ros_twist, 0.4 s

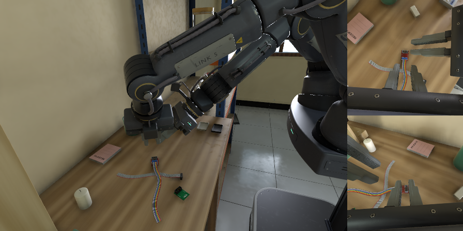R 584 321 888, 67 39 -63, 51 -86 0, 13. L 577 382 919, 22 -37 -90, -86 -50 0, 22. Camera 343 767 1218, 35 -82 -45, -93 -37 -5

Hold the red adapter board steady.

finished: true
